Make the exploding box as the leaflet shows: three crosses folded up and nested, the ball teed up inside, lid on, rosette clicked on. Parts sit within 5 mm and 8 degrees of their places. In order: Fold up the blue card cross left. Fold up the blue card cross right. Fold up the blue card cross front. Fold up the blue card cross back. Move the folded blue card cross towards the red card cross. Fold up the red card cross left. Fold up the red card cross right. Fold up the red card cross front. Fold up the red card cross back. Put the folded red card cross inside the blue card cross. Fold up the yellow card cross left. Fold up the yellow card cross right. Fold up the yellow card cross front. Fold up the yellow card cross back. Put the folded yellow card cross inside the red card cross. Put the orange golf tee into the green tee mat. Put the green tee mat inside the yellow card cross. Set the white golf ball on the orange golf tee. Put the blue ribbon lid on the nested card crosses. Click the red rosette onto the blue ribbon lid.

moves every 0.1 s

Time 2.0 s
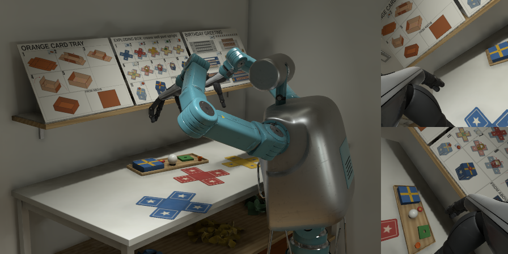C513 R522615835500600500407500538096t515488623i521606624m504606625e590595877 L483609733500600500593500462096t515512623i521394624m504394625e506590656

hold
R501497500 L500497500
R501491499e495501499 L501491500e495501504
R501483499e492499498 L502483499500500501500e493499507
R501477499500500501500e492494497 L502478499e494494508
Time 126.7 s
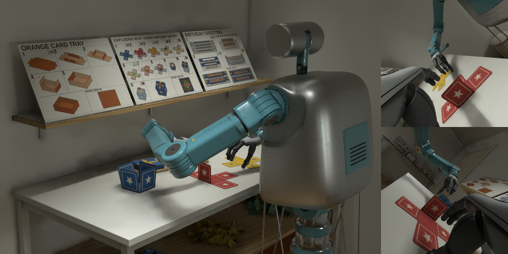C513 R549670809452583471430444456057t515511625i521581625m504585625e656622841 L497661769516595527426530440096t514527614i521379614m504378615e492629678

R496498502492495510500t500497499i500506500m500503500 L488524489491498514500
R496499502493495510500 L495532494491498515500
R496499502493494510500 L500533499491498514500
R496500502492494510500t500493500e492525484 L506529503492498513500e500502506
R496501502492495510500e490527482 L508523506494499511500e500502508
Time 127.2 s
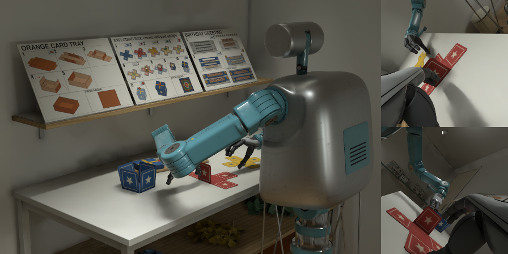C513 R547669810441567454447426459070t515505624i521590626m504589625e653635833 L495677767490599512424501435096t514527614i521379614m504378615e492628678

R497501503493495510500e487525482 L509515507496499508500
R497501502494496507500 L507509505498499504500
R498501500497498503500
hold
R500500500
hold
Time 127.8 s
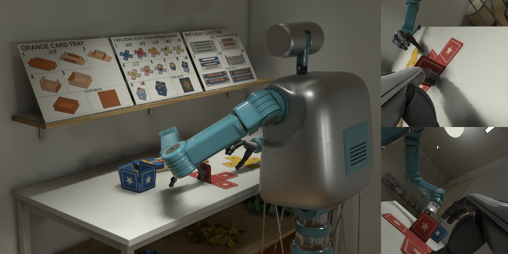C513 R546668810438558447455419462071t515504624i521590625m504589625e649642828 L497680769485598510425495434096t514527614i521379614m504378615e493630681

R498504499 L501502501
R495509496501499500500e493510491 L502506503
R494511494e491512489 L503509504
R494510495 L503508503
R495506497 L502506501
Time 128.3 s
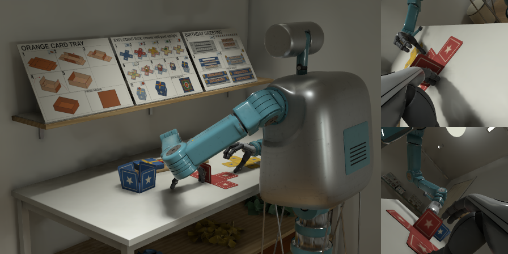C513 R544672808439559447456419461069t515505625i521590625m504589625e646646825 L498682770485598510425496434096t514527614i521379614m504379615e493631682

R495503496 L501505500499500501500
R495502495
R494502495t500496500 Lm500499501
R495502496
R495501496t500495500
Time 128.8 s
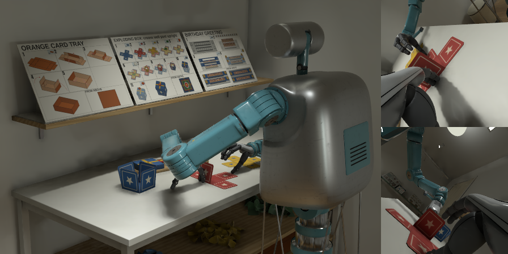C513 R541672806439559447456419461068t515507625i521590625m504589625e644646824 L499682770486598511425496434096t514528614i521379614m504379615e494631682

R497499497499500500500t500495499 Lt501500500
R498495498499500501500 Lm500499500
R500491500497500503500t500496499
R501487501495500505500t500499500
R500486501495500505500t500501500 Lm501499501
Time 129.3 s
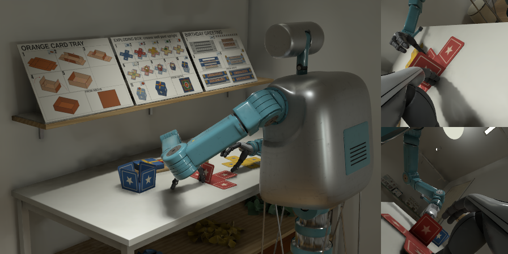C513 R540669806437555445459416464074t515501624i521590625m504589625e644647823 L499682770486598511425496434096t515527614i521379614m504378615e493631681

R498485499497500504500t500503501
R495484496500500501500
R491483492503500496500t500504501
R487484489506500492500t500504500
R485487487509500490500t500504500e492481521
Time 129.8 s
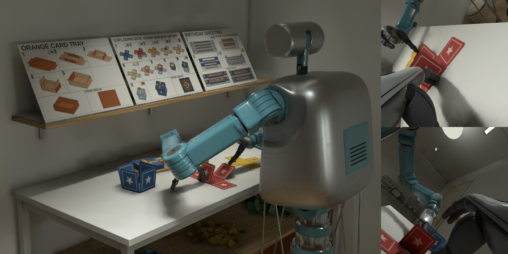C513 R537660803439558447456419462072t515503624i521590625m504589625e644644827 L499682770486598511425496434096t515527614i521379614m504378616e493631681

R483490485510500489500t501504500e487478523 Li500499500
R482492484509500489500e482477522
R482495484509500489500
R482498485509500490500 L500505499
R490500491t501498500
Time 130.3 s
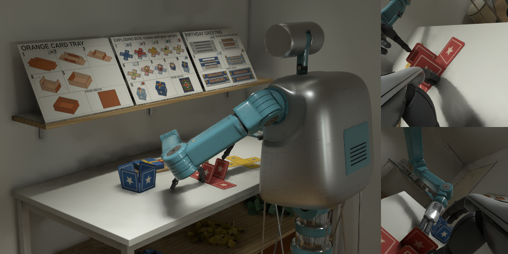C513 R528656796453578459441438449066t515509624i521590625m504589625e634631839 L498682770486598511425497434096t515528614i521379615m504378616e493631681

R504502503499500502500 Li500499499
R513504512494500506500t501496500
R516504514492500508500t501496500 L501504500
R517505516491500509500t500497500
R521508519489500512500t499499500 Lm501501500
